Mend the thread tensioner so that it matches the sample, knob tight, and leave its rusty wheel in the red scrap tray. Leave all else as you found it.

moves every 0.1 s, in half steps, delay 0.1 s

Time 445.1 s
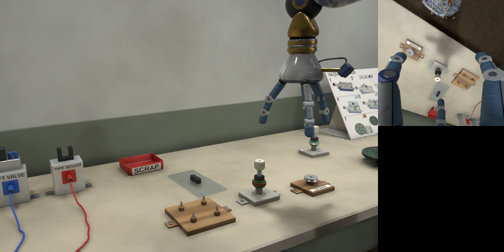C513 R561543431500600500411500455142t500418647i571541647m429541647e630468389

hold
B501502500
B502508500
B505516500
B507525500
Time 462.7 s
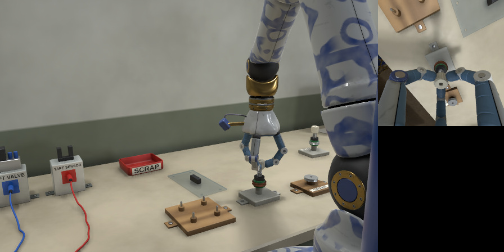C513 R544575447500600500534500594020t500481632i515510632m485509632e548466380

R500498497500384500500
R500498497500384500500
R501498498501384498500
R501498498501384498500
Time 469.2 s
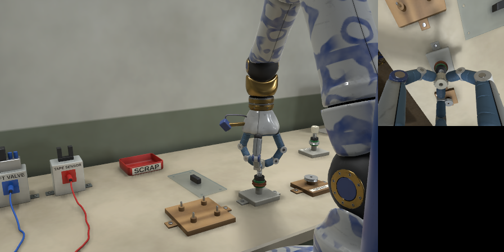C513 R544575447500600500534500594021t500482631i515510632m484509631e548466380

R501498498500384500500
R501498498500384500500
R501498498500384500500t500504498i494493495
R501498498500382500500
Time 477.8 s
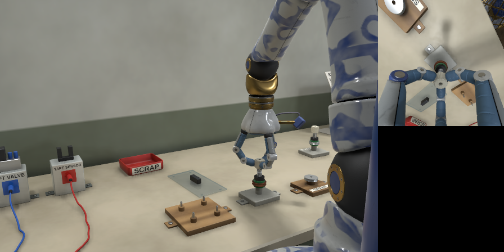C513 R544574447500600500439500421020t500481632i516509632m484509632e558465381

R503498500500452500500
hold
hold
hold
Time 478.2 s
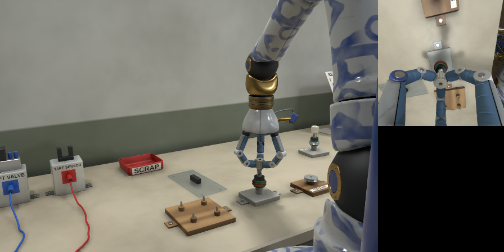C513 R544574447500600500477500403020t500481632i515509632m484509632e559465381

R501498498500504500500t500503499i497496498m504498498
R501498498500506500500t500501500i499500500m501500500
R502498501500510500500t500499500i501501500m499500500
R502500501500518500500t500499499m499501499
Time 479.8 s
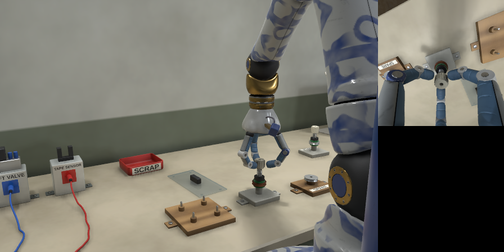C513 R544574447500600500408500540029t500477633i519511633m480511633e554465380

R500500500500610500500
R500500500500608500500
R500498500500608500500
R500498500500610500500
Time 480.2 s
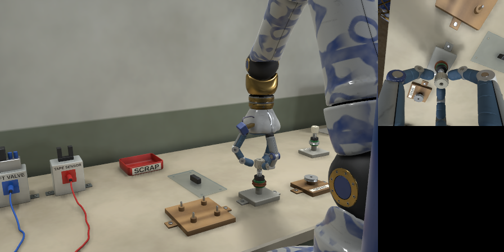C513 R544574447500600500463500593030t500477633i519512633m480511633e551465380

R500500500500610500500
R500500500500608500500
R500500500502608501500
R501500498502608501500
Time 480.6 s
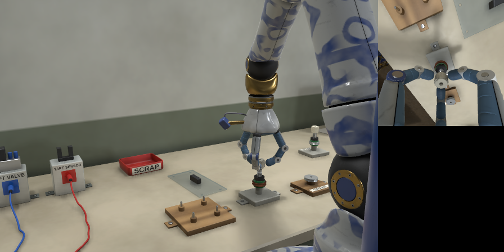C513 R544574447500600500548500588030t500477633i519512633m480511633e548466380

R500500500500610500500
R500500500500610500500
R500500500500608500500
R501498498500602500500t500503500i498498500m503498500
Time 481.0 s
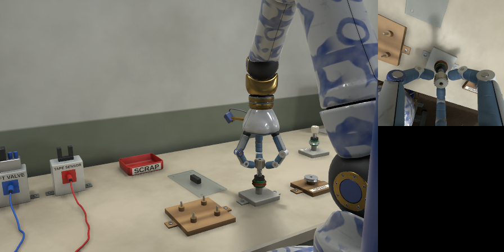C513 R544574447500600500593500537030t500477633i519512633m480511633e545466379

R500498500500580500500t500505500i496497500m505497500e480504498
R500500500500548500500t500505500i496497500
R500500500500516500500t500500499i499500499m501500499
R500500500500488500500t500501498i496498497m503498497
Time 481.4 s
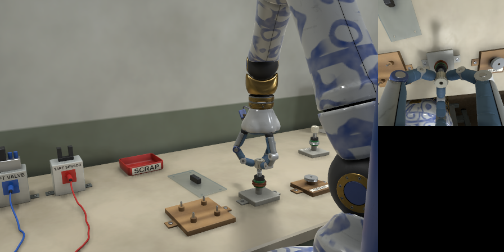C513 R544574447500600500598500481023t500480633i517510633m484509633e542466379

R500500500500454500500t500504497i493496495m506496495
R500500500500426500500t500506497i492495495m507496495
R500498500500406500500t500504498i494496496m506497497
R500498500500396500500t500505497i493495495m506497496
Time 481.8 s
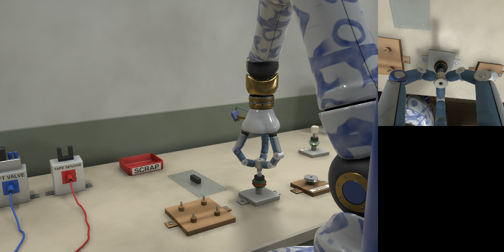C513 R544574447500600500599500516021t500481632i516510632m485508631e543466379

R500498500500392500500
R500498500500392500500
R500498500500390500500
R498498499500390500500
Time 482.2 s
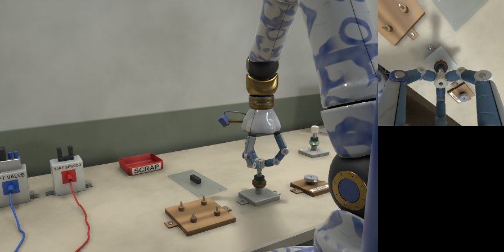C513 R544574447500600500559500581021t500481631i516510632m484508631e547466380

R500498497500390500500
R501498498500390500500
R501498498500390500500
R501498498500390500500
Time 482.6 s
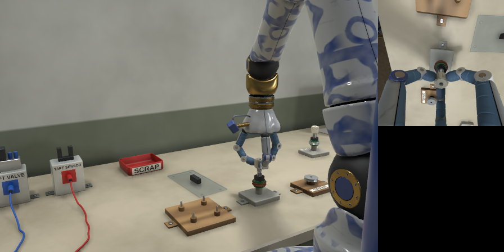C513 R544574447500600500484500599021t500482631i516510632m484509631e550465380

R501498498500392500500
R500498497501390498500
R500498497501390498500
R501498498500390500500
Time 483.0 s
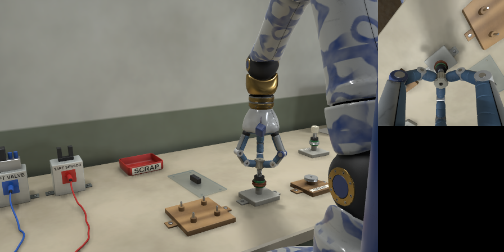C513 R544574447500600500426500567021t500482631i515510631m484509631e552465380

R501498498500392500500t500504498i495494496m508497496
R501498498500390500500
R501498498500390500500
R501498498500392500500
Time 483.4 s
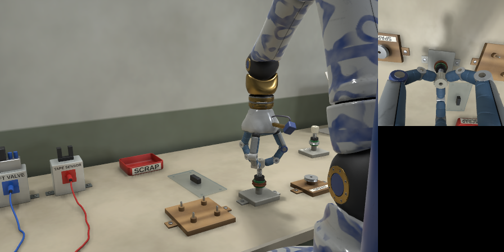C513 R544574447500600500400500495021t500481631i515510631m484509631e555465380

R501498498501392498500
R501498498501390498500
R503498500500390500500
R503498500500398500500
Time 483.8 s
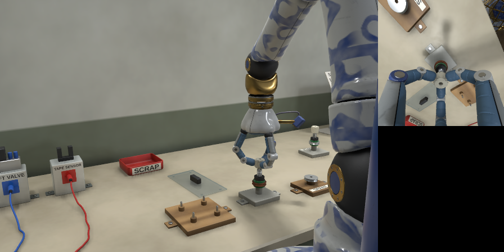C513 R543574447500600500441500419021t500481632i516509631m485509631e557465381

R501498498500434500500
R501496498
R503496500
Rt500502498i496497497m503499498
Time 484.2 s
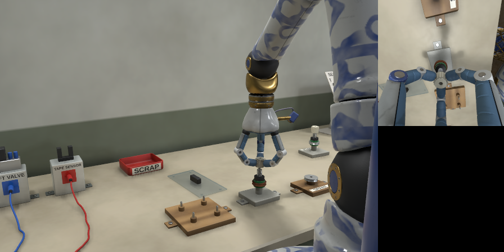C513 R544573447500600500476500403020t500481632i516508631m485509631e559465381

Rt500503498
Rt500504498i495496497m504498498
R500496500t500505497i493495495m506497496
R500482500
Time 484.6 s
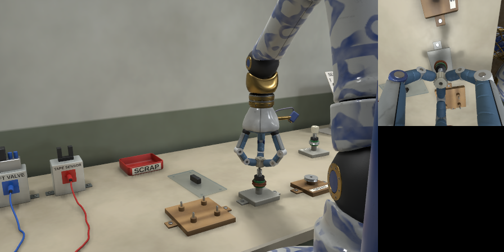C513 R544573447500600500476500403021t500481632i516509631m485509631e559465381

R497470498m506497497
R476468488500502500500t500502499i496497498m503498499
R451474480500506500500
R425484471500510500500
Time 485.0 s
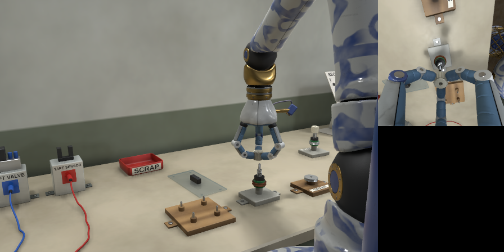C513 R541568446500600500474500403021t500481631i516508631m485509631e559464378

R409496465500512500500
R403504461500514500500
R401510460500516500500
R400516461499516502500t500504498i494497496m504498498
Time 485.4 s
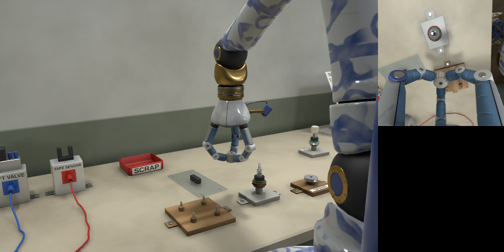C513 R522567438500600500466501406021t500480632i516508632m485509631e554463375

R402520463499514502500t500505497i493496495m505497497
R406526463499514502500m506497497
R412532465499514502500t500504498i495497497m504498498
R434536473499512502500m503498498
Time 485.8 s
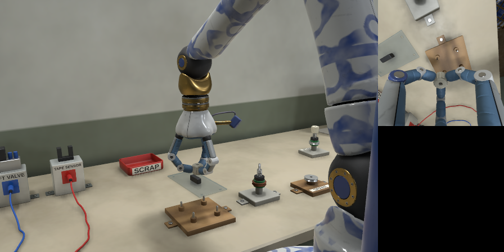C513 R502572430501600500456500410021t500481631i516509631m485509631e548465378

R458534483
R483520493502504501500m504497498
Rt500503499i496497498m503498499
R500500500
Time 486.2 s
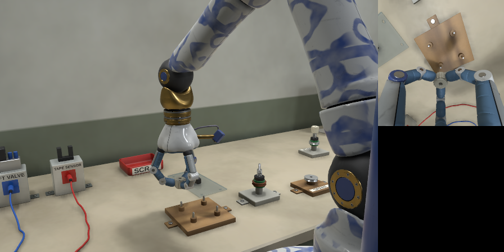C513 R494578428500600500451500413021t500481631i516509631m484508632e542467381

Rm504498498
hold
hold
R502502501
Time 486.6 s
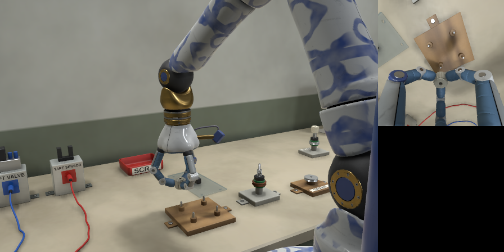C513 R494578427500600500451500413021t500481632i516509631m484508632e542467381

R502506501
R502510501
R501512498
R501512498
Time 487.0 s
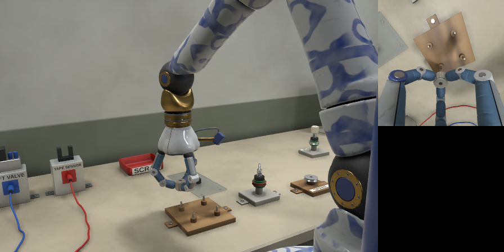C513 R494579428500600500451500413021t500480632i516509631m484508632e542468382

R501512498
R502512501
R500510500
R500510500
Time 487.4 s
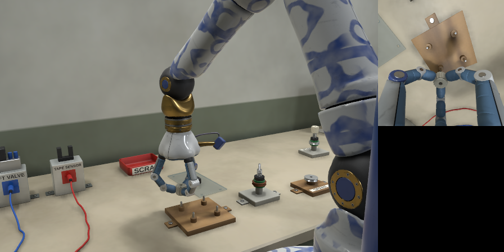C513 R495582428500600500451500413021t500480632i516509631m484508632e541468383

R500512500
R500512500
R500512500
R500510500
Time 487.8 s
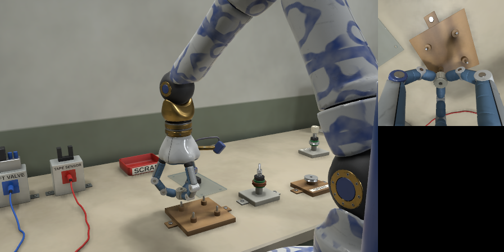C513 R495584427500600500451500413021t500480632i516509631m484508632e541469384

R500510500
R500510500
R500512500
R500512500
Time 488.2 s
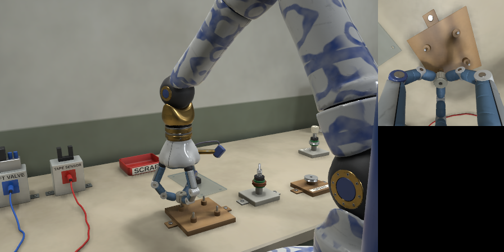C513 R495587428500600500451500413021t500480632i516509631m484508632e540470386

R500512500
R500512500
R500510500
hold
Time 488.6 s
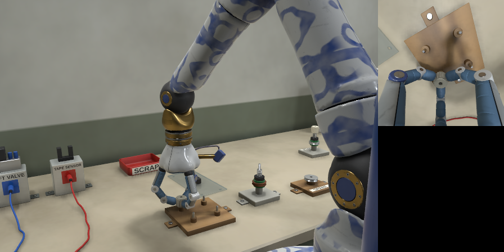C513 R495589428500600500451500413021t500480632i516509631m484508632e539471387

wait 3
Rt500503498m503498498
Rt500501499i498499499m501499499
Rt500499500i500500501m500500501
Ri501500500m499501500
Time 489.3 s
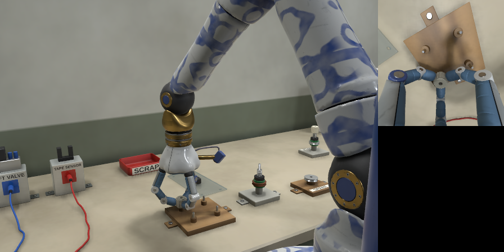C513 R495590428500600500451500413021t500480632i516509631m484508632e539471387

Rt500498500i502501500m499501500
Rt500498500m498501500
Rt500498500i502501500m498501500
Rm497502500
Ri502501500
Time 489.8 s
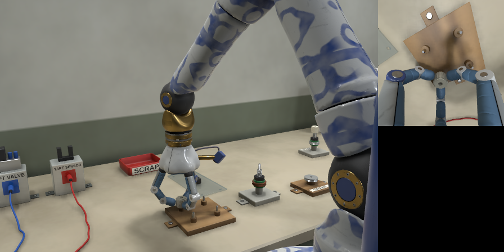C513 R495590428500600500451500413026t500478632i518510632m483509632e539471387

R500488500
R500472500t500501501i500501501m500501501
R504454501i500501500
R512442504500498500500t500503500i496499499m503498499
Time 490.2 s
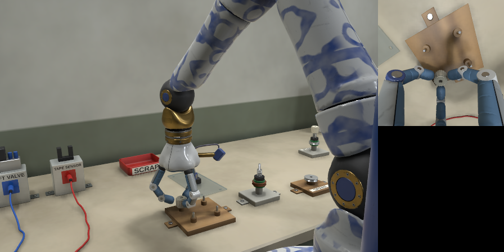C513 R495587428500600500451500413030t500477632i520511632m480511632e540470386

R532438513498494499500t500503500i498499500m502499500
R560438525498490499500t500501499i498499499m502499499
R583446534500486500500t500504498i496497498m505497497
R597456536500486500500t500500499i499499500m501499500
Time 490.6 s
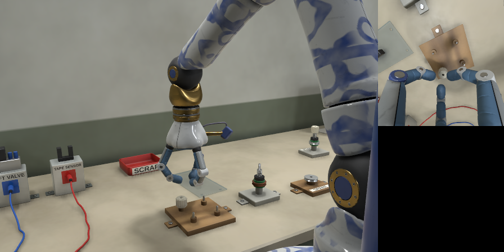C513 R501575430500600500455500411025t500480632i518510632m482510632e546466380

R603468538498484499500t500502499i497498498m504498498
R603478541498484499500t500498502i501501502m498501502
R604486544500484500500t500499502
R605494542501484498500m498501502
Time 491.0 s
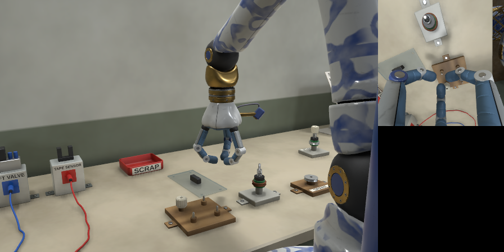C513 R522568438499600500465499406020t500481631i515509631m485509631e554463375

R594506537501486498500
R577520530500490497500
R549534520500494497500
R522544511501496498500
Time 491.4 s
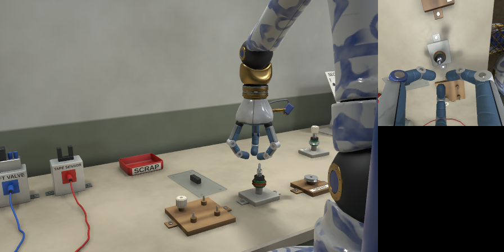C513 R539568445499600500473500404023t500480633i516510633m483510633e559464378

R504546501
R498544499
R498532499
hold
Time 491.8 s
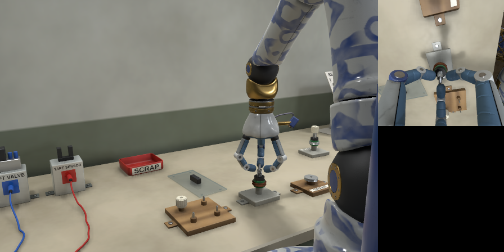C513 R544577447500600500476500403023t500480633i516510633m483510633e560466383

hold
R500500500t500501500
Rt500506500i496497500m504497500
hold
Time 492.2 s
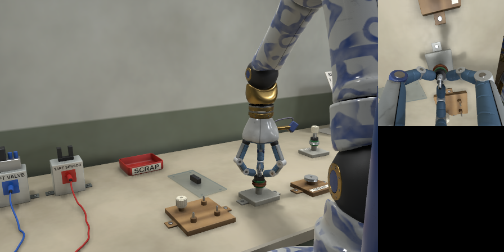C513 R544580447500600500476500403023t500480633i516510633m483510633e560467384

Rt500505500i496497500m504497500
Rt500505500i495498500m505498500
Ri496498500m505498500
Rt500501498i497498498m503499498
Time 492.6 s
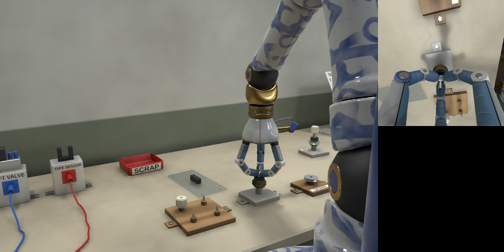C513 R544580447500600500476500403012t500487633i512507633m487507633e560467384

Rt500503496i495497495m505497495
Rt500504495i493496494m507496493
Ri494497495m506496495
Rt500503498i496498497m504497497
